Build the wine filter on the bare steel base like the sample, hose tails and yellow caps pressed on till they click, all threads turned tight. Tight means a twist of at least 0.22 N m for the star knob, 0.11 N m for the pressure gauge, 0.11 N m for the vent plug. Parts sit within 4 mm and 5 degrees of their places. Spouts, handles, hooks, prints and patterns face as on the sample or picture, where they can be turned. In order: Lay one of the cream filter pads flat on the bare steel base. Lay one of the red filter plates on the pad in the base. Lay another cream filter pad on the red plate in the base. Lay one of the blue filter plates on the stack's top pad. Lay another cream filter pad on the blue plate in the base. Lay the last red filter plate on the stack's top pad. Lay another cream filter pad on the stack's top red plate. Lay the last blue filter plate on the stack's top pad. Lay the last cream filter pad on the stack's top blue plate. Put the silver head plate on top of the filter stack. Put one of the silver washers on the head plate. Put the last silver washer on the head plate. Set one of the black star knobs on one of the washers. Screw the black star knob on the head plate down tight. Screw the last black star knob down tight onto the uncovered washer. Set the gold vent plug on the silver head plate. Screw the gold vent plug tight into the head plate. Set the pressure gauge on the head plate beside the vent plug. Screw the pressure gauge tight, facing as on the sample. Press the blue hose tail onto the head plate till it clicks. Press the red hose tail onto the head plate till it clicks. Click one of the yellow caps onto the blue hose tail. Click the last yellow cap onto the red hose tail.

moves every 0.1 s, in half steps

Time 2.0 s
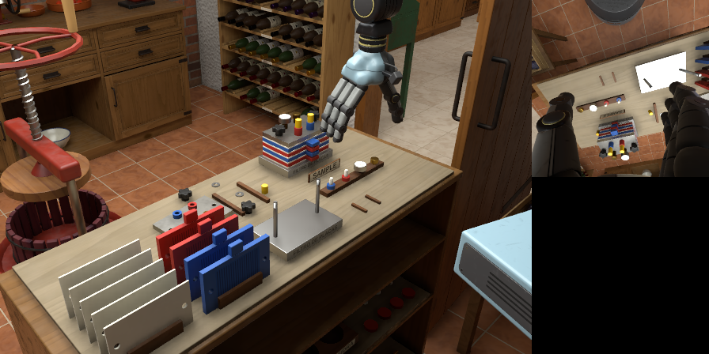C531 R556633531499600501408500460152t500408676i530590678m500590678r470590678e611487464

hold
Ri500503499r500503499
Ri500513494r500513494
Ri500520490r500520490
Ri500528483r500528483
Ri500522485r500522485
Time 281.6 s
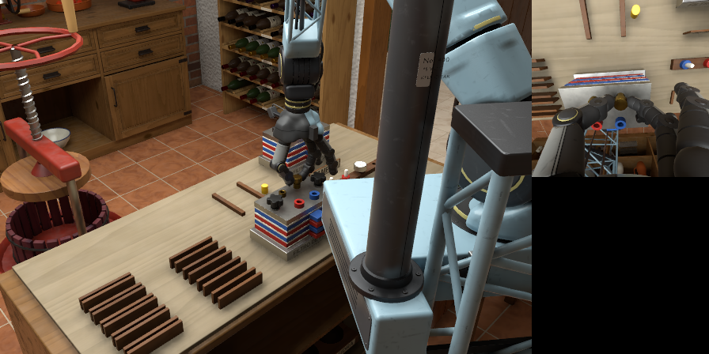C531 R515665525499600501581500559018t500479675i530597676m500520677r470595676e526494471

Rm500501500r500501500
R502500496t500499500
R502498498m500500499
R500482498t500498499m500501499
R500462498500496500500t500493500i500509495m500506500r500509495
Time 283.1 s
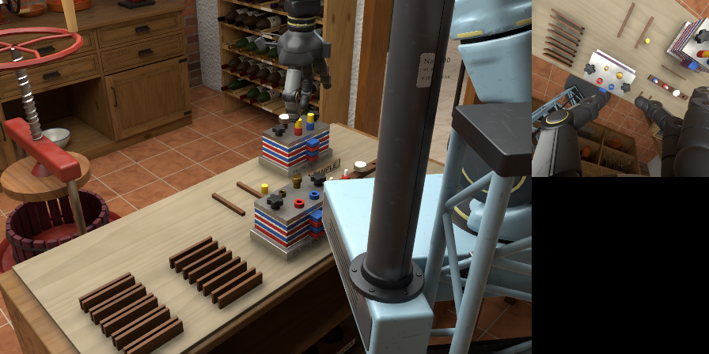C531 R516618525499600501533500594049t500463676i530620661m500535678r470624657e546471446

R519472523498464500500
R522490529500464500500
R530514536500466500500
R535532542500466500500i500505496
R541546549500464500500
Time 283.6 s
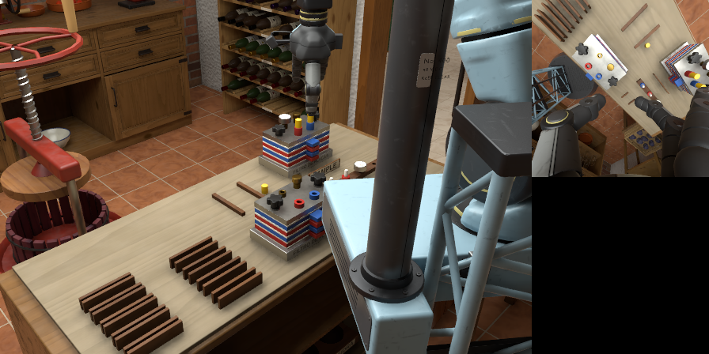C531 R524620535499600500499500600049t500463676i530623659m500535678r470625657e550473452

R543554553500464500500
R543558553500464500500i500501499
R545558553502466500500
R545560553502466500500
R543558553500464500500
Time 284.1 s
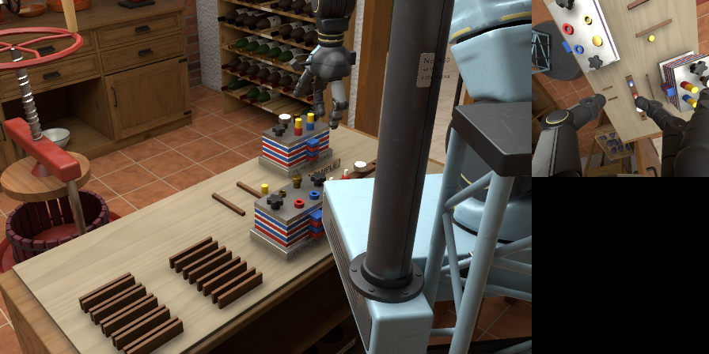C531 R536636549500600500465500594049t500463676i530625657m500535678r470625657e553482471

R545558555500464500500
R543558553502464500500
R545558551502464500500
R545558553502466502500
R543558553502466502500
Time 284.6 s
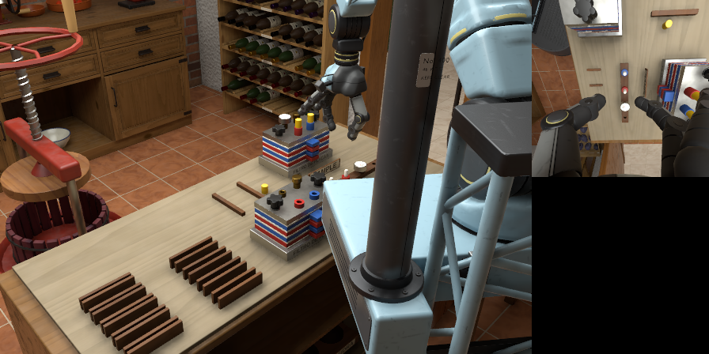C531 R548652564500600500436500577049t500463676i530625657m500535678r470625657e562494489

R545558553502464500500
R543558553502464500500
R543558553502466500500
R545560551502466500500
R541560549500464500500
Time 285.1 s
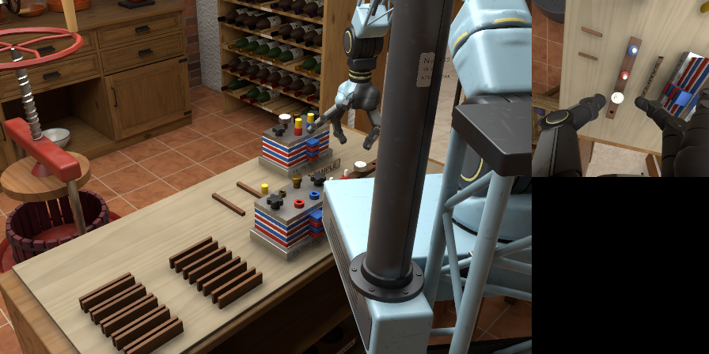C531 R560668578500600500414500551049t500463676i530625657m500535678r470625657e572510504

R535560542500466500500
R528556536502470500500
R519544521502478500500
R509530511502484500500
R504516504
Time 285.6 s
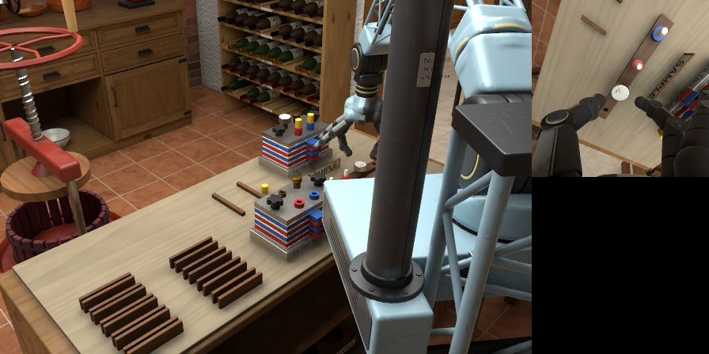C531 R566681585500600500405500530049t500463676i530625657m500535678r470625657e580523513

hold
hold
hold
hold
R500512498
R500524496
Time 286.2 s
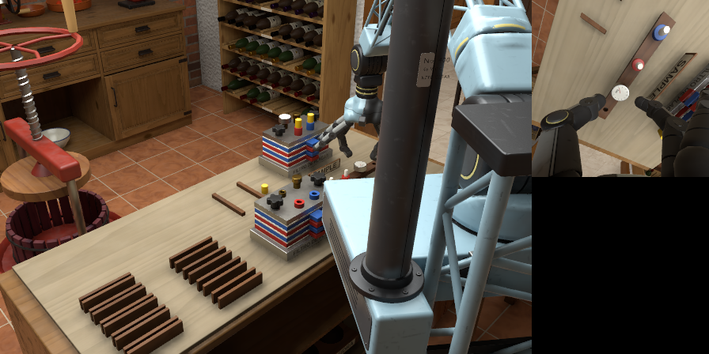C531 R566682585500600501405500530049t500463676i530625657m500535678r470625657e580524513

R500532498
R500532500
R500526500
R500518498
hold
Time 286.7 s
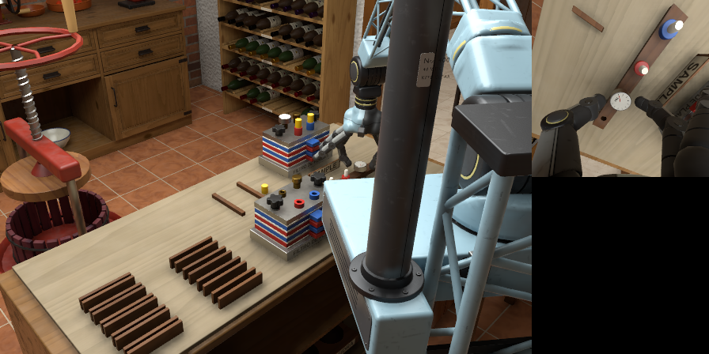C531 R566689585500600501405500530049t500463676i530625657m500535678r470625657e579529516

hold
hold
R500500500t500503500m500496500
Rt500505500m500495500
Rm500495500
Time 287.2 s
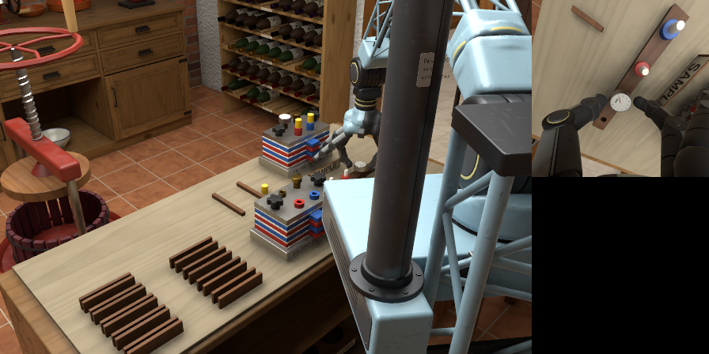C531 R566689585500600501405500530043t500465676i530625657m500532678r470625657e579529516

Rt500505500m500495500
Rt500504500m500495500
Rt500501500m500497499
Rt500506499i500497503m500491498r500496503
Rt500511497i500493506m500483495r500493506
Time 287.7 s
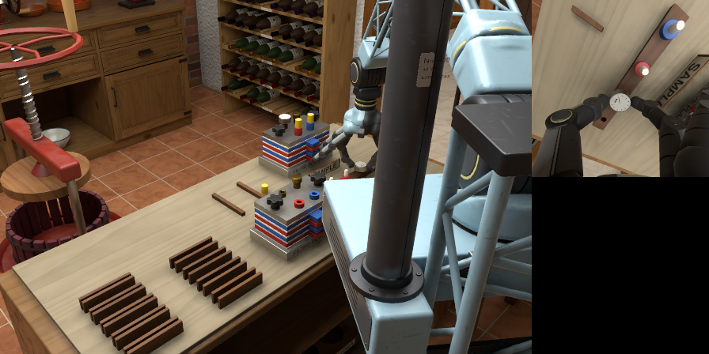C531 R566689585500600501405500530033t500470676i530624658m500526678r470623658e579529516

Rt500515496i500493506m500479493r500492506
Rt500513496i500492506m500481493r500492506
R500494500i500492506m500482494r500492506
R500486500t500511497i500492506m500484495r500492505e498488494
R500470500t500510498i500492505m500486496r500492505e499478490
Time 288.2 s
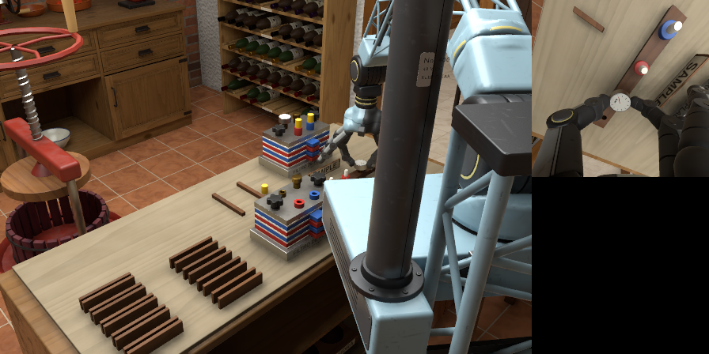C531 R566688585500600501405500530031t500471675i530613666m500526677r470612667e579528515

R500454500t500509497i500492505m500487496r500492505e501468484
R495436492t500508498i500492505m500488497r500492504e500454474
R485420481t500507498i500492505m500489497r500493504e496438462
R468420464t500506498i500493504m500490497r500493504e485430455
R451434443t500505499m500491498e473432454
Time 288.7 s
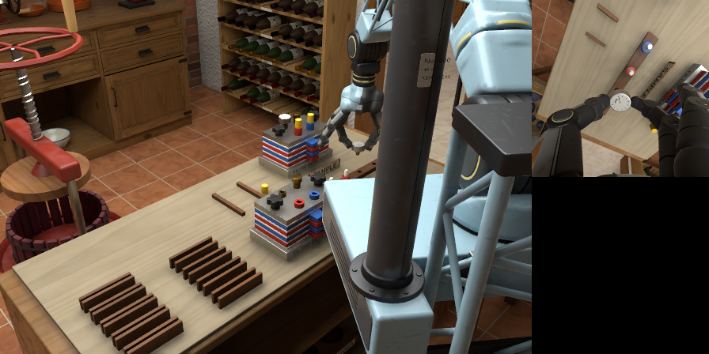C531 R562671581500600501405500530032t500471676i530601674m500526678r470601673e578514507

R440454428m500492498r500495503e465440454
R437466422t500505499r500497501e461448455
R435470422t500504499m500493498r500500501e459454455
R435472422i500501499m500494498r500503499e459456455
R433472420i500503498m500495498r500506497e461458455
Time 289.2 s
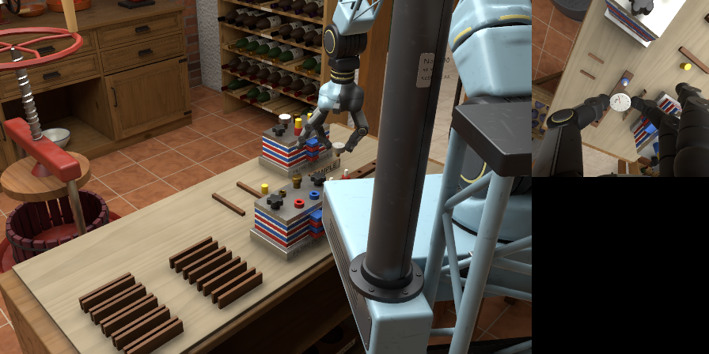C531 R543660558500600502405500530033t500470676i530599675m500527678r470599675e567499494

R433472420t500503499i500505497r500506497e463460454
R435472422t500504499i500505497m500494498r500505497e463462452
R435472422t500506498i500501499m500491497r500501499e463464452
R433472422t500508498i500497502m500488497r500497501e463466450
R435472420i500494503r500494503e465468448
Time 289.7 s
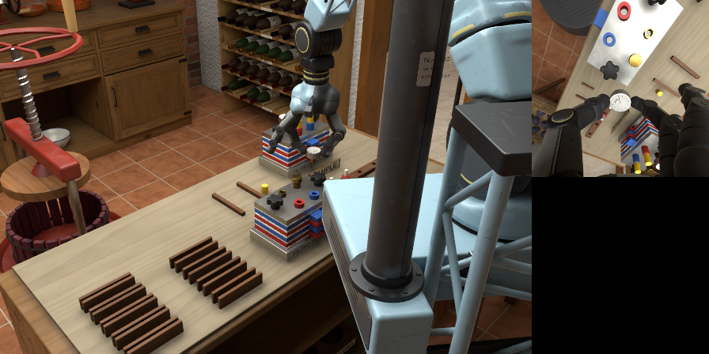C531 R527653538500600501405500530032t500471676i530603672m500526678r470602672e556488481

R435474420t500508498i500494503m500487497r500494503e467470448
R435476420i500495502e467474450
R437490426t500506498m500490497r500496502e464484460
R442514432t500505499i500498501m500492498e461498478
R459532449t500504499i500501500m500494498r500501500e462512498
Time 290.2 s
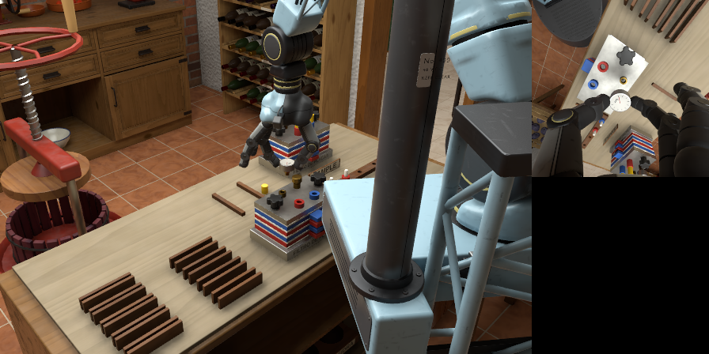C531 R508651516500600501405500530032t500471676i530596676m500526678r470595676e545483469

R480538475t500503499i500504498m500495498r500504498e471518512
R495528492i500507497r500508496e485516515
R500514500500500502500t500503499i500508496r500509495e498508508
Rt500505499m500492498r500506497e502502502
Rt500508498i500499500m500488497r500499500
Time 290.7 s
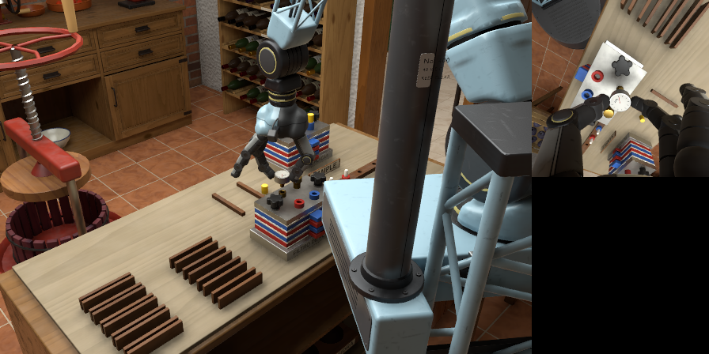C531 R506656514500600501405499530033t500470676i530604672m500527678r470604671e541486471

Ri500496502m500487496r500494503
Rt500508498i500494503r500493504
Rt500507498i500494503m500489497r500494503
Ri500495502m500491497
Rt500506499i500496502m500491498r500497501
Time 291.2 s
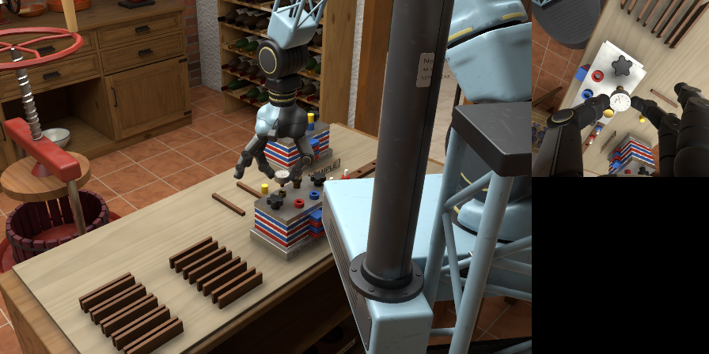C531 R506656514499600501405499530032t500471676i530596675m500526678r470596675e541486471

R502504500t500505499i500499501m500492498
R502512498504498500500r500501500
R500516498i500502499m500493498r500502499
R498516500t500504499i500504498m500494499r500504498
R500514500i500506497r500506497
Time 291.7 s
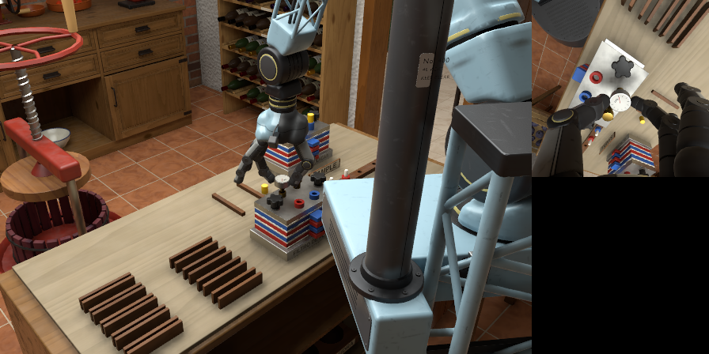C531 R506659514499600503404499529033t500471676i530598675m500527678r470597675e539488472

R500512500t500503499i500507496m500495499r500507496
R500508500i500507496r500508496
R500504500t500502500i500508495m500496499r500508496
R500502500500520500500i500508495m500497499r500508495
R500502500500556500500t500502499i500507495r500506496
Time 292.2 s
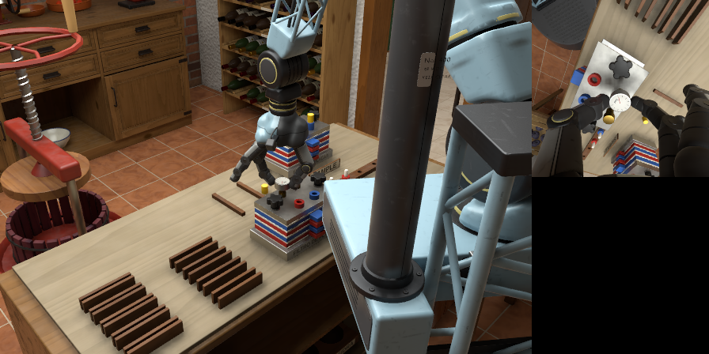C531 R506661514500600502408499540034t500470676i530609668m500527678r470610668e538489472

R500502500500582500500i500506496r500505496
R500502500500588500500r500504497
R500500500500588500500t500504499i500502499m500494499r500502499
R500500500500588498500t500507498i500495503m500489497r500496503
R500500500500568498500t500509498i500492505m500486496r500492505
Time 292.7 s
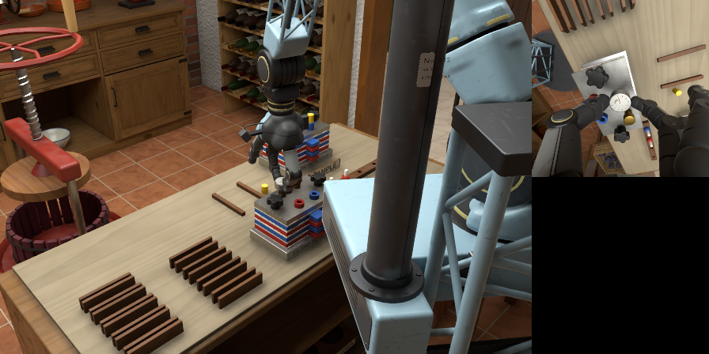C531 R506661515501600502461499592033t500470675i530613666m500527678r470614666e528490467

R500500500500532500500i500492505r500492505
Rt500508498i500492505m500488497r500492505
Rt500507498i500492505m500490497r500492505
Rt500505499i500492504m500492498r500492505
Rt500503499i500498501m500496499r500498501
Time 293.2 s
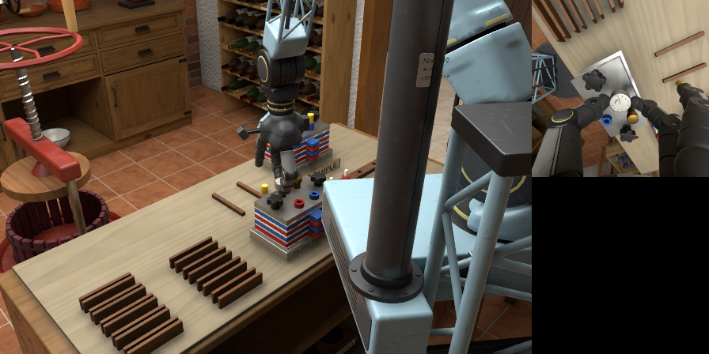C531 R506661515501600502474499597032t500471676i530600674m500526678r470600674e526490466

R500498500t500501500i500505497m500499500r500505497
R500494500t500499500m500501500
R502490500498498504500
R502490500498476504500t500499500m500501500
R504494500498436502500t500499500
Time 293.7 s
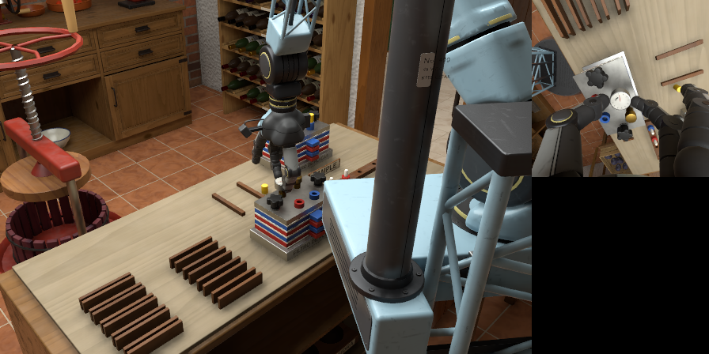C531 R506660515499600501461499592036t500469676i530605671m500528679r470605671e530489466

R500498500500408500500t500496500m500504500
R500500500500398500500
R502500500500396500500i500505497m500504500r500505497
R502500500500396500500i500512492r500512492
R500500500500398500500i500513491r500514490e537502524
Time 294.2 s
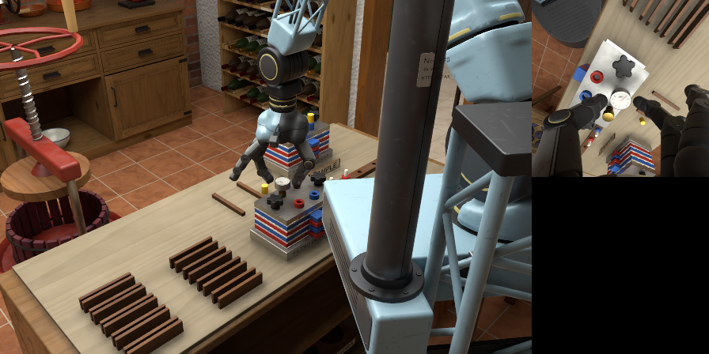C531 R506660515500600501402500519044t500466676i530613666m500533679r470613666e540488473

R500500500498398500500i500512491r500512491
R500498500498398500500i500509493r500508493
R502498502500398502500r500505496
R500500500500396502500r500503497
R500500498500396500500
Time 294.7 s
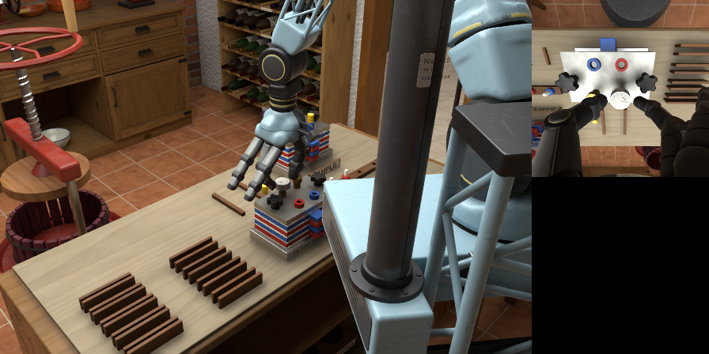C531 R506660514500600501430500428044t500465676i530624658m500533679r470624658e552490481

R500500500500398500500i500501499r500501499e536510526
R500500500500398500500
R500500500500398500500
R502500500500398500500
R500500500500400500500
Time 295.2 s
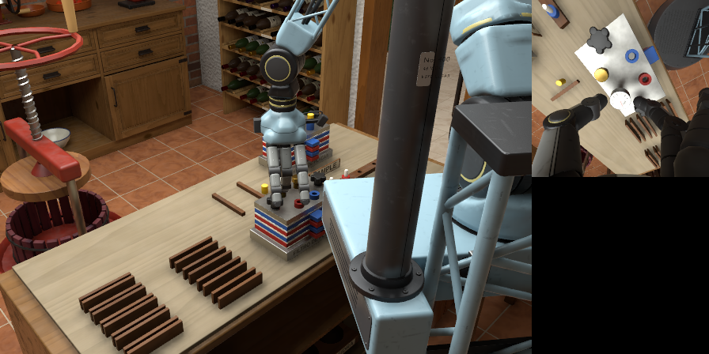C531 R507660514500600501511501401044t500465676i530625657m500533679r470625657e563493488

R500500500500400500500
R500502500500420500500
R500500500500460500500
R500500500
hold
